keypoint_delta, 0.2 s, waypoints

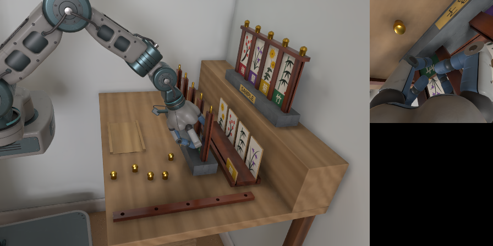R 83 524 777, 46 88 10, 85 -47 25, 20, tips 0 -10 158, 21 0 125, 0 28 160, -21 0 125. Base. Camera 595, 5 50 86, 100 -9 0

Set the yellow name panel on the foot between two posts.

R500500500504498501496502499t500502499i500500500m500498498r500500500 B500500500
